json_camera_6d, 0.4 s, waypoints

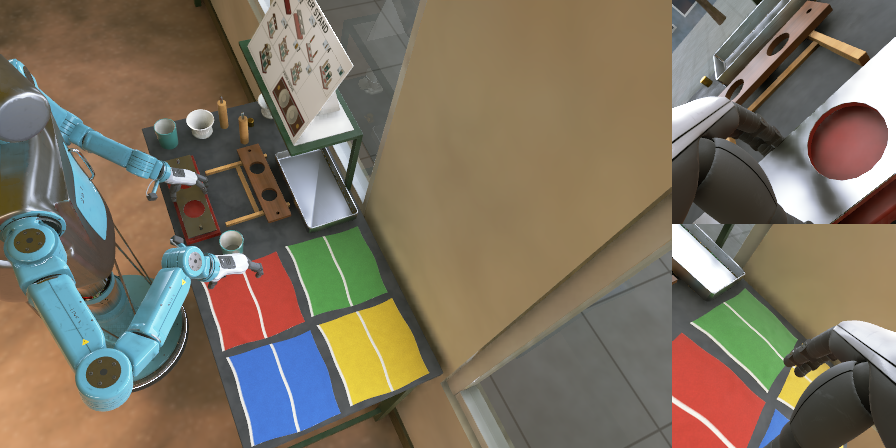R -258 137 1325, -10 50 86, 92 -29 28, 96, tips 15 -12 123, 21 106 124, 4 106 125. L -476 -96 1698, -9 49 87, -92 30 -27, 83, tips 15 1 125, 20 -97 126, 4 -97 125. Base. Camera 1500, 10 -50 -86
{"right": {"position": [-0.258, 0.137, 1.325], "rotation": [-0.386, -0.819, 0.425, 0.916, -0.288, 0.278], "gripper": 0.096, "thumb": [0.015, -0.012, 0.123], "index": [0.021, 0.106, 0.124], "middle": [0.004, 0.106, 0.125]}, "left": {"position": [-0.476, -0.096, 1.698], "rotation": [0.387, 0.822, -0.418, -0.917, 0.297, -0.265], "gripper": 0.083, "thumb": [0.015, 0.001, 0.125], "index": [0.020, -0.097, 0.126], "middle": [0.004, -0.097, 0.125]}, "base": [0.000, 0.000, 0.000]}

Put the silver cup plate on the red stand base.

{"right": {"position": [-0.258, 0.136, 1.325], "rotation": [-0.386, -0.819, 0.425, 0.916, -0.288, 0.277], "gripper": 0.096, "thumb": [0.015, -0.012, 0.123], "index": [0.021, 0.106, 0.124], "middle": [0.004, 0.106, 0.125]}, "left": {"position": [-0.476, -0.096, 1.698], "rotation": [0.386, 0.822, -0.418, -0.918, 0.299, -0.260], "gripper": 0.086, "thumb": [0.015, 0.002, 0.125], "index": [0.021, -0.098, 0.126], "middle": [0.004, -0.100, 0.125]}, "base": [0.000, 0.000, 0.000]}
